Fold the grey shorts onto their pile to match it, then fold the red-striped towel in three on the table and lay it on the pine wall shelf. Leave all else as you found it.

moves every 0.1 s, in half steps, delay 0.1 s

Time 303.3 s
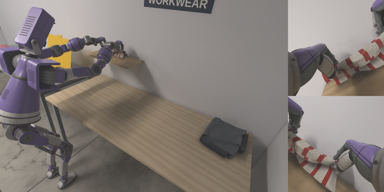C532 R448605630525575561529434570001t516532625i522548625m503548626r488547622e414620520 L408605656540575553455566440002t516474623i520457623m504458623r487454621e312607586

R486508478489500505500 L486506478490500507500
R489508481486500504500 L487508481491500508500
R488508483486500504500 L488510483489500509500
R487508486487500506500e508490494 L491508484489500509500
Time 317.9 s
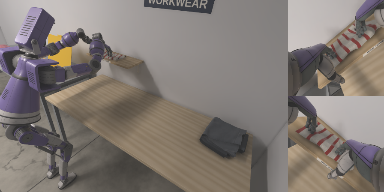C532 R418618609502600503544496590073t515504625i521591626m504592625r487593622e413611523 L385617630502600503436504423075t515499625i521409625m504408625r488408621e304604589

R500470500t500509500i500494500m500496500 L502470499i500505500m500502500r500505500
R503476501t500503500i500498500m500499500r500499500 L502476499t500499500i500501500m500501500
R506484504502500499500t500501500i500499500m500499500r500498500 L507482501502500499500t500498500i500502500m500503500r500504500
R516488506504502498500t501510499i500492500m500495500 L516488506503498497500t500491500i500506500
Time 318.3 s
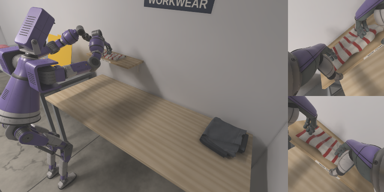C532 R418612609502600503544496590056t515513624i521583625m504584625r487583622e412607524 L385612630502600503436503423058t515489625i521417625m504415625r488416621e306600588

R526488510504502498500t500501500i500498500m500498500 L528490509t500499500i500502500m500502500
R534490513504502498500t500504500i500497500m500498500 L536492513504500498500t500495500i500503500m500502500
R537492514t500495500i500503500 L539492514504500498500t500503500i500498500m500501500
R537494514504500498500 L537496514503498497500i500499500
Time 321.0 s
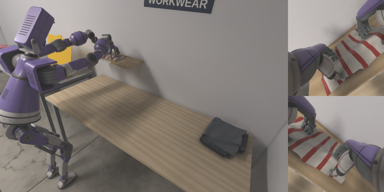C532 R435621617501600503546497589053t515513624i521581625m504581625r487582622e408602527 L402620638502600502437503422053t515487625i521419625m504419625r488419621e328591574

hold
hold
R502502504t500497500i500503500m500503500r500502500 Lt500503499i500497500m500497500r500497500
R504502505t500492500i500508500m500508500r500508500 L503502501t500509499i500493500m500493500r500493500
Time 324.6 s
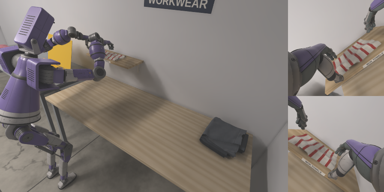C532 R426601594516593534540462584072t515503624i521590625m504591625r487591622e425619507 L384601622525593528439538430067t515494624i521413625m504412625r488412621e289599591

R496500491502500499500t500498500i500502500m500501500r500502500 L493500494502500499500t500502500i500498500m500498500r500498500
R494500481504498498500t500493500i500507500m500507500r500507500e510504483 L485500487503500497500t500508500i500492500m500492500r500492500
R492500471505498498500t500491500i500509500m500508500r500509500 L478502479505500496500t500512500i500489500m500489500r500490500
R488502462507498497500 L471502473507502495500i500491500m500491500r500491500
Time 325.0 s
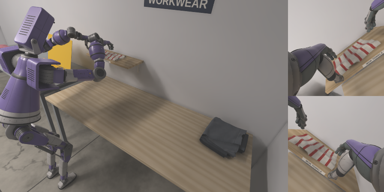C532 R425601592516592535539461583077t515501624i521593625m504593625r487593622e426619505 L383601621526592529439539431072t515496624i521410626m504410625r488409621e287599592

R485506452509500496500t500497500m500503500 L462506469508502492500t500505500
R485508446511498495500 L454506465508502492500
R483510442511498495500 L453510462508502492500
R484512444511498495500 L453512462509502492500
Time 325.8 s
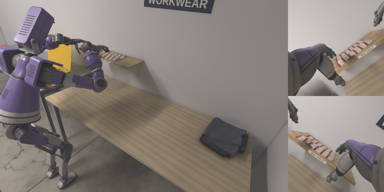C532 R420605571522584549534446577091t515494624i521600625m504599625r487600622e432631486 L365605607537584539443554438090t515506624i521401626m504401625r488400622e266607591

R496520471505500498500 L476520484503500497500
R498516481 L483516490503500497500
R498508490 L491508495
hold
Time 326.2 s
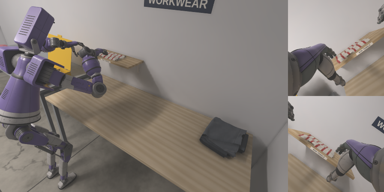C532 R418610565523582553533443575091t515494624i521600625m504599625r487600622e433636477 L360610603539582542444558440090t515506624i521401626m504401625r488400622e258610589

hold
hold
E492498
E468491
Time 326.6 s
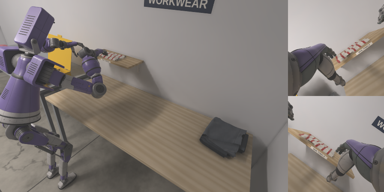C532 R418610565523582553533443575091t515494624i521600625m504599625r487600622e433636477 L360610603540582542444558440090t515506624i521401626m504401625r488400622e258610589

E436481
E403471
E383465
E383464
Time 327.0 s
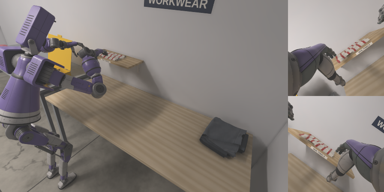C532 R418610565523582552533443575091t515494624i521600625m504599625r487600622e433636477 L360610603540582542444558440090t515506624i521401626m504401625r488400622e258610589

E401470
E434480
hold
hold
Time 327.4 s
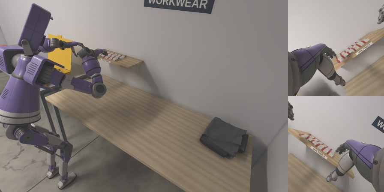C532 R418610565523582553533443575091t515494624i521600625m504599625r487600622e433636477 L360610603540582542444558440090t515506624i521401626m504401625r488400622e258610589

hold
hold
hold
hold
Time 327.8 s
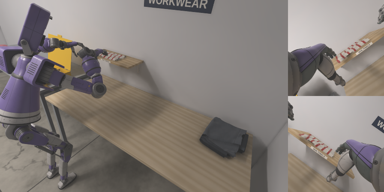C532 R418610565523582553533443575091t515494624i521600625m504599625r487600622e433636477 L360610603540582542444558440090t515506624i521401626m504401625r488400622e258610589

hold
hold
hold
hold
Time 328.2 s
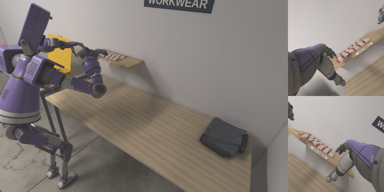C532 R418610565523582553533443575091t515494624i521600625m504599625r487600622e433636477 L360610603540582542444558440090t515506624i521401626m504401625r488400622e258610589

hold
hold
hold
hold
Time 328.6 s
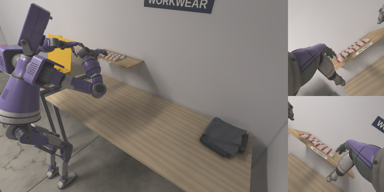C532 R418610565523582552533443575091t515494624i521600625m504599625r487600622e433636477 L360610603540582542444558440090t515506624i521401626m504401625r488400622e258610589

done
